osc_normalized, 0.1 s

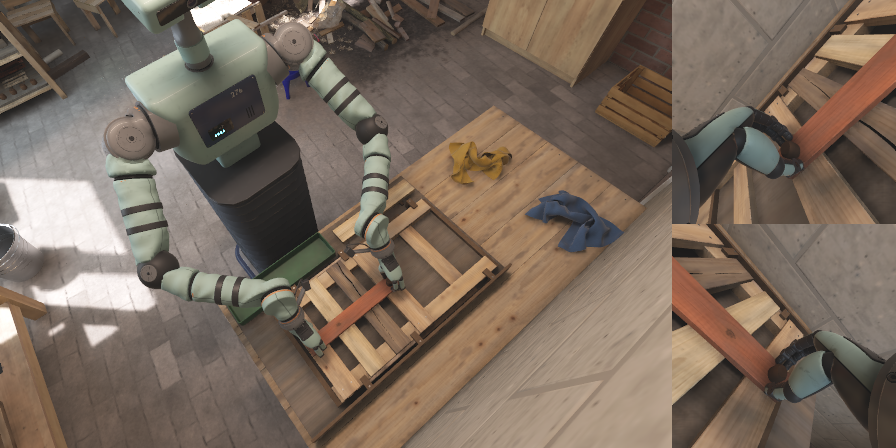R 583 -176 78, 0 0 -100, 100 -3 0, 28, tips 13 19 105, 20 60 106, 5 60 105. L 592 89 78, 1 0 -100, -100 3 -1, 28, tips 13 -19 105, 20 -59 106, 5 -59 105. Base. Camera 823 -211 1085, -41 27 -87, 64 76 -7

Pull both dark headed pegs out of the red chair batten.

[0.000, 0.000, 0.000, 0.000, 0.000, 0.000, 0.31, 0.000, 0.000, 0.000, 0.000, 0.000, 0.000, 0.000, 0.000, 0.000, 0.000, 0.000, 0.000, 0.000, 0.000, 0.000, 0.29, 0.000, 0.000, 0.000, 0.000, 0.000, 0.000, 0.000, -0.011, 0.002, 0.000, 0.000, 0.000]
